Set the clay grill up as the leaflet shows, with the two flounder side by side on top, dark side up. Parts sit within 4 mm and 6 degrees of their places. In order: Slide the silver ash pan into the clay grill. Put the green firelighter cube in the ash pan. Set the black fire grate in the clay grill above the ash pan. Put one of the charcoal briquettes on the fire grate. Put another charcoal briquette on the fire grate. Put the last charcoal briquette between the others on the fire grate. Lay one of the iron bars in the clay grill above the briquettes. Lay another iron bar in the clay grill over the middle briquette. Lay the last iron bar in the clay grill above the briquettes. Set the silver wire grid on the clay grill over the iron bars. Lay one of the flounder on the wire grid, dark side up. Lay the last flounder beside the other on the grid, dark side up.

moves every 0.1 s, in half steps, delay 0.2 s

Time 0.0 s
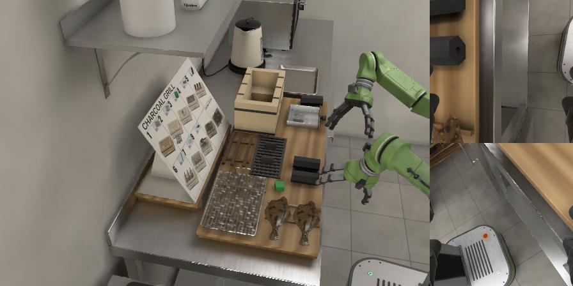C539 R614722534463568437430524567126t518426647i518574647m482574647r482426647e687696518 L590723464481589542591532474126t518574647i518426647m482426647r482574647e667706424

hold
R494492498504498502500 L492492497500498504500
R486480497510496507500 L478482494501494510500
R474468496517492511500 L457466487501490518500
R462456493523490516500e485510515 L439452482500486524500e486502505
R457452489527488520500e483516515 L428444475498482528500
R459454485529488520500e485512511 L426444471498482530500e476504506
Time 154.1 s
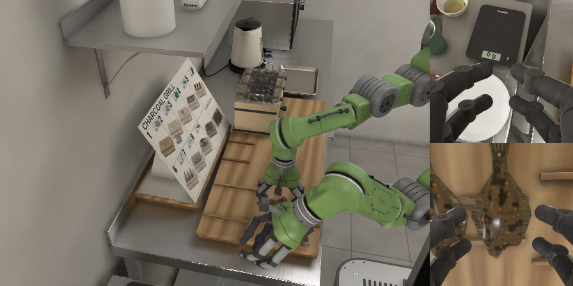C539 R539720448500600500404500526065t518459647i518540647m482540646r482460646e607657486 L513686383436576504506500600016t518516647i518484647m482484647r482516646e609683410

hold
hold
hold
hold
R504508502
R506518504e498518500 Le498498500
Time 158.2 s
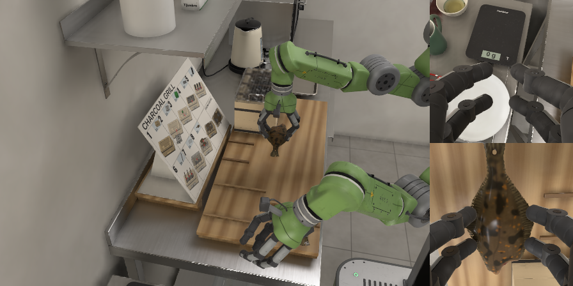C539 R544695503500600500404500527047t519469646i518532646m482532646r482466647e618656513 L513686383436576504506500600016t518516647i518484647m482484647r482516646e611681410

R513464607e499484542
R512468609
R512472609
R512476609
R514484609
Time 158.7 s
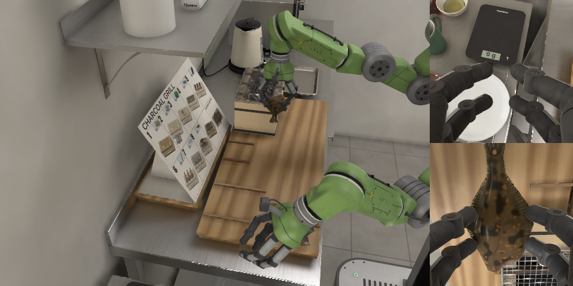C539 R547686531500600500404500527047t519469646i518532646m482532646r482466647e619651524 L513686383436576504506500600016t518516647i518484647m482484647r482516646e610682410

R514488609
R514498609500498500500
R512504609
R511512601
R512518587
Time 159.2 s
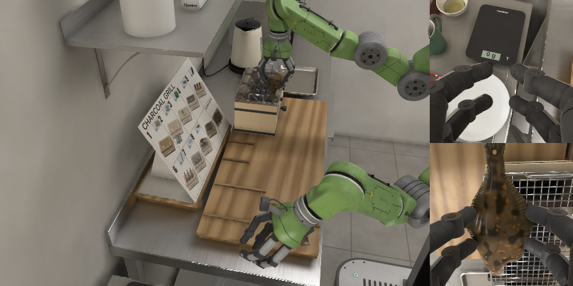C539 R550683561500600499403501526047t519469646i518532646m482532646r482466647e618648537 L513686383436576504506500600016t518516647i518484647m482484647r482516646e610682410

R510518565
R507512543e495510520
R505506520e497504510
Re498502502
hold
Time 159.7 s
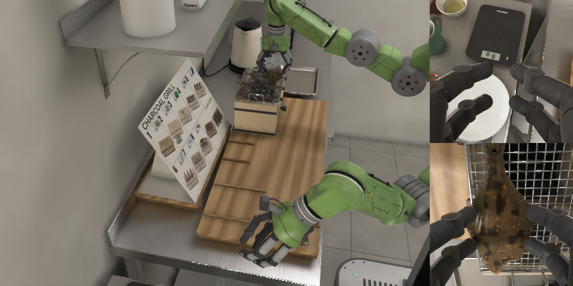C539 R551687579500600499403501526047t519469646i518532646m482532646r482466647e617650547 L513686384436576504506500600016t518516647i518484647m482484647r482516646e610682410

hold
hold
hold
R502510500500502500500
R502522500e498516498
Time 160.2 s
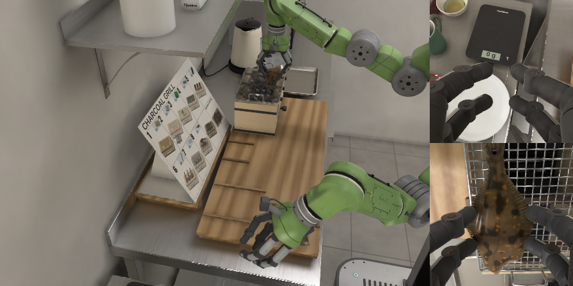C539 R551687579500600500403500526047t519469646i518532646m482532646r482466647e617651547 L513686383436576504506500600016t518516647i518484647m482484647r482516646e610682410

R502528500502502502500e500516498
R502526500e504514498
R502522500e502512500
R504518500500500500500m500486497e500512502
Rt500505499i500490498m500490498r500512498e498508502
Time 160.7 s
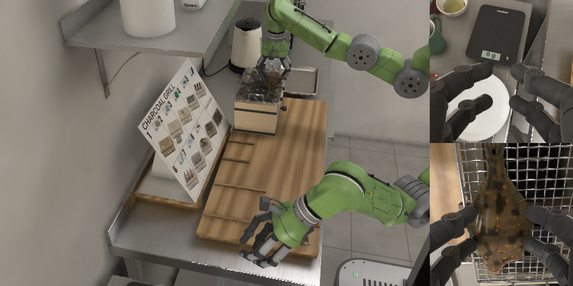C539 R551694579499600500404499528047t519469646i518532646m482532646r482466647e617654547 L513686384436576504506500600016t518516647i518484647m482484647r482516646e610682410

Rt500499500i500498500m500498500r500505499
R502498500t500495500i500504500m500503500r500499500
Ri500505500m500504500r500498500
Rt500495500i500505500m500505500
Rr500498500
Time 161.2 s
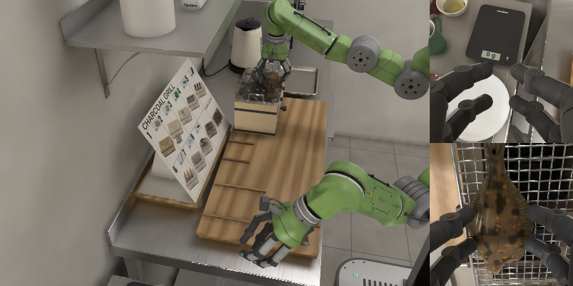C539 R551696580500600500404500528051t519466646i518533646m482533646r482466647e618656547 L513686384436576504506500600016t518516647i518484647m482484647r482516646e610682410

R504498500t500496500i500504500m500504500r500496500
R502496500
R502496500
hold
hold
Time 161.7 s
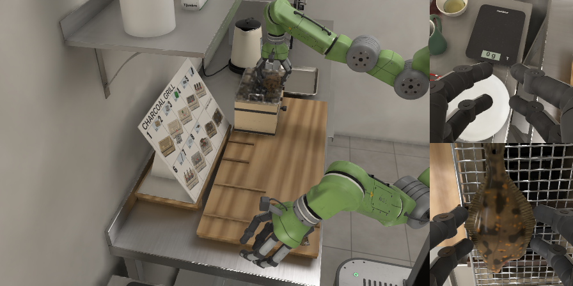C539 R551695580500600500404500528062t519461646i518539646m482539646r482461647e618655547 L513686384436576504506500600016t518516647i518484647m482484647r482516646e610682410

hold
R504482500
R504468496
R510464479500500506500
R515472455499500514500t500499500i500502500m500502500r500498500
R523484429496500522500
R528496412496500526500
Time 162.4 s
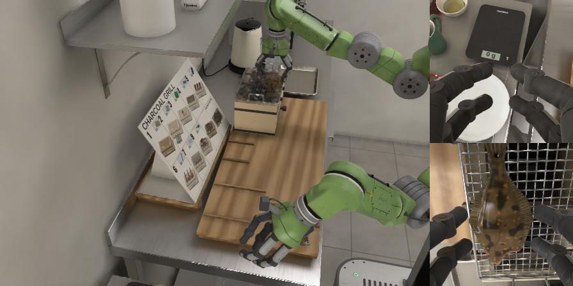C539 R551690578498600500404498528063t519460646i518539646m482539646r482461647e619652545 L513686384436576504506500600016t518516647i518484647m482484647r482516646e610682410

R529504402496502528500
R529506400496502528500
R529510400496502528500
R529510398496502528500
R527512398496502524500
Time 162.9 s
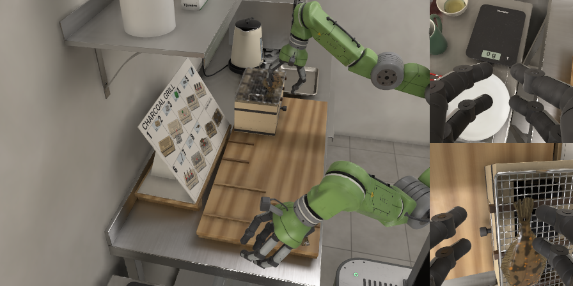C539 R557688557476597499407478528066t519460646i518541646m482540646r482459647e636667533 L513686383436576504506500600016t518516647i518484647m482484647r482516646e610682410

R523514397495502518500
R517518397495500512500
R513520399497500508500
R511524401
R507526400
